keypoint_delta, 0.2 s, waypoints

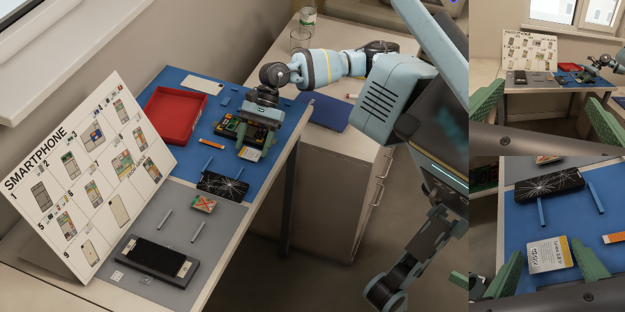R 41 1056 1081, -30 70 -65, -91 0 42, 66. L 341 829 486, -77 7 64, 64 9 76, 110. Base. Camera 1081, 0 71 71, 100 1 0

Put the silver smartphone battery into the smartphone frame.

R499499499492501506510502498 L500500500 B500500500
